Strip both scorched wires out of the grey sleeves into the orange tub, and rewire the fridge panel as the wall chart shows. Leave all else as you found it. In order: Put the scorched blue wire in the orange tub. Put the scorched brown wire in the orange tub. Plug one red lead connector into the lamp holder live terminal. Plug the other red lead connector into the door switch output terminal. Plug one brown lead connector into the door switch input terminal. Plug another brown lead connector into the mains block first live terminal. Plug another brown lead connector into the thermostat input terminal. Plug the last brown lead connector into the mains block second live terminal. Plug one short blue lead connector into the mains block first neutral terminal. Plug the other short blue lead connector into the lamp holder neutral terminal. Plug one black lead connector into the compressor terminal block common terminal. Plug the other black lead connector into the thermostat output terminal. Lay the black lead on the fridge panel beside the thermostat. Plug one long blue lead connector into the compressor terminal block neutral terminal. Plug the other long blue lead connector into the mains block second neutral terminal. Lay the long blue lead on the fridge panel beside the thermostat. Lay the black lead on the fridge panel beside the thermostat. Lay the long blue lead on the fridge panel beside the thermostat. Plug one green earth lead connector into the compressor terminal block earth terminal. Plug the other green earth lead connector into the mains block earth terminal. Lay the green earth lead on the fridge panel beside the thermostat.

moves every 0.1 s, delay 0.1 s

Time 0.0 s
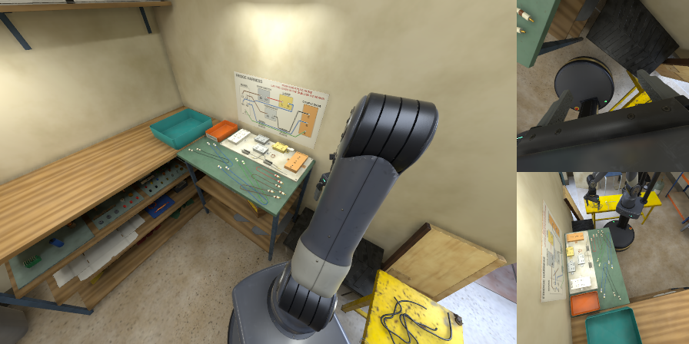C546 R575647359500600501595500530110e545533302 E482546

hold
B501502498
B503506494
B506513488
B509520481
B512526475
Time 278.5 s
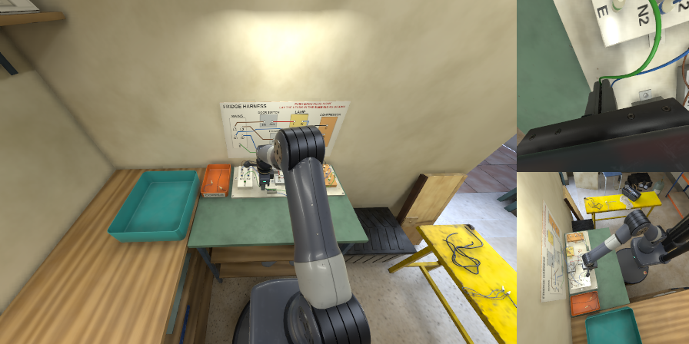C545 R506671390495600501498499600002e524558326 E500545

R502509500500503507500
R503507502500506505500
R503504505500510503500
R502501507500512501500
R502499504500508500500
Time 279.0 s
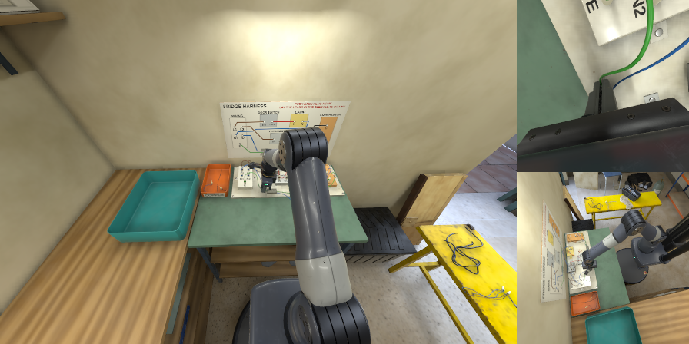C545 R507675391486599502510500599002e527561329 E500545

R501498501501503500500
hold
hold
R501500499500500500510
hold
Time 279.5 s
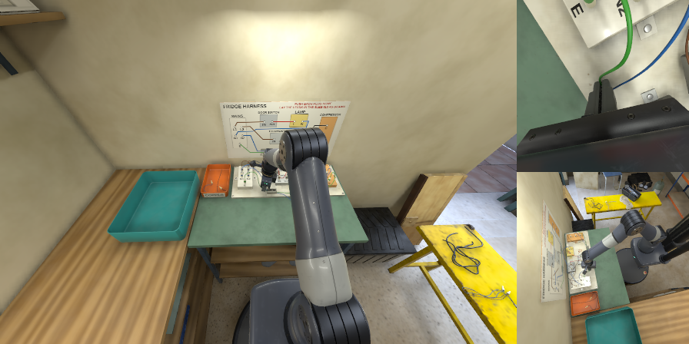C545 R507675392486599503515499599003e527561329 E500545

hold
hold
R500495499500500500518
R502479499500503500500
R505463499500507499500
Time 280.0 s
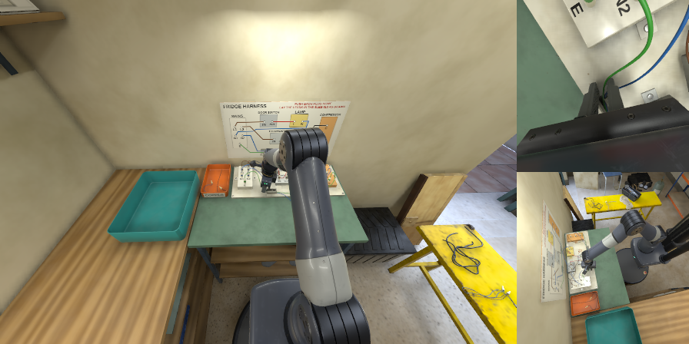C545 R507674392486599503516500599025e527559327 E500545

R509463498500515498500
R511471498499522498500
R515477498498525498500
R518478498499525498500
R521480497499525498500
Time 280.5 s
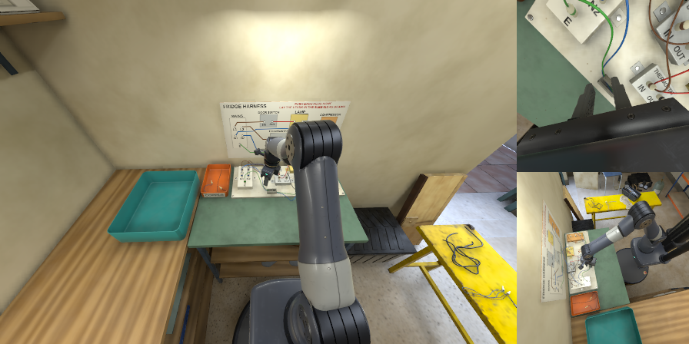C545 R513657392491599505550500587030e530550319 E500545

R521482497498525498500
R522483497497526498500
R521483497498526498500
R521483497498525498500
R522482497497525498500
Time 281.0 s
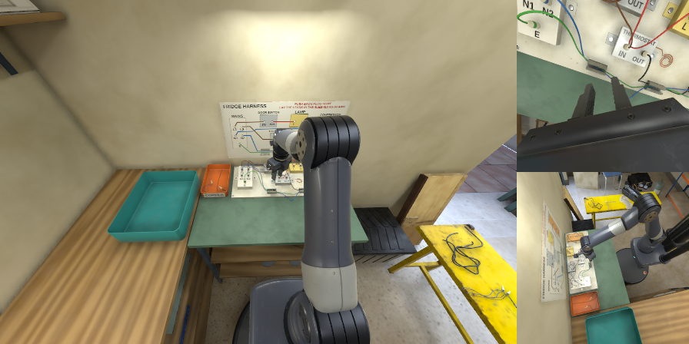C545 R525647390497600505585500553030e534545315 E500545

R522482498497524499500
R522482498498523499500
R519484497499516499500
R516487497499508500500
R510492498
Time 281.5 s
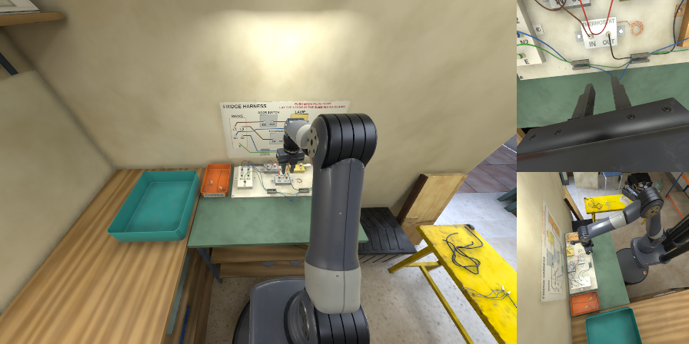C545 R536638389500600501598500518030e538543312 E500545

R503497499500501500500
hold
hold
hold
hold
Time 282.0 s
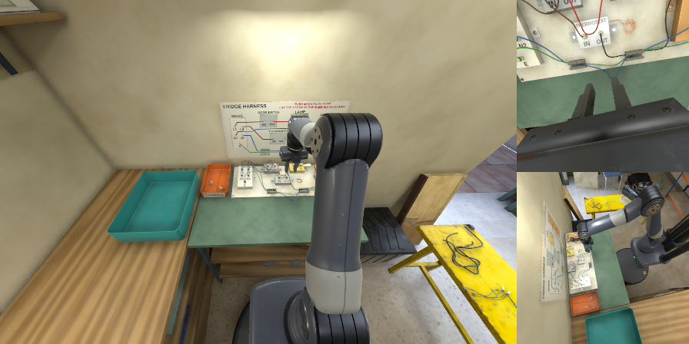C545 R537637389499600501599500516030e538543312 E500545

hold
hold
hold
hold
hold
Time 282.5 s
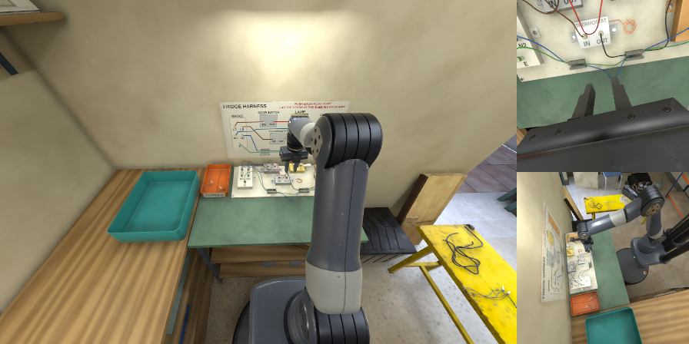C545 R537637389500600501599500516030e538543312 E500545

hold
hold
hold
hold
hold
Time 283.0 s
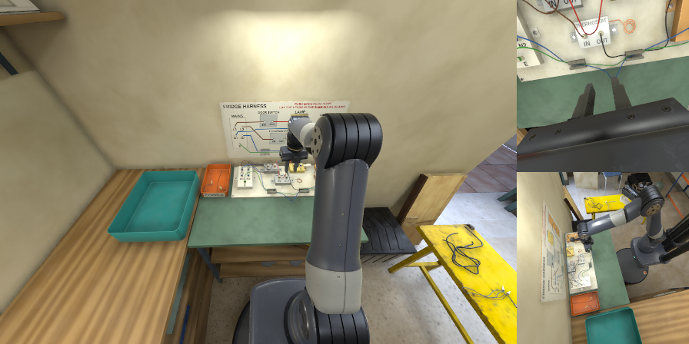C545 R537637389500600501599500516030e538543312 E500545

done
